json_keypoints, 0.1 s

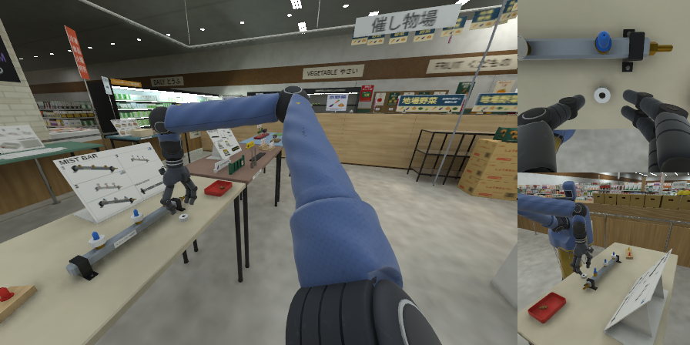R 741 -433 74, 4 0 -100, 18 -98 1, 63, tips 0 -43 177, 15 42 178, -15 42 178. Camera 107 -84 465, 52 -78 -35, -83 -56 0
{"arm": {"points": [736.4, -432.7, 194.1, 733.3, -392.1, 73.9, 748.2, -473.7, 74.5], "thumb": [0.0, -43.4, 176.8], "index": [15.2, 41.9, 178.3], "middle": [-15.2, 42.1, 178.4]}}

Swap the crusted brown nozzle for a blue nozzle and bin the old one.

{"arm": {"points": [737.4, -434.1, 187.3, 731.7, -392.6, 67.4, 745.8, -474.5, 67.2], "index": [15.2, 41.1, 178.7], "middle": [-15.2, 42.4, 178.5]}}
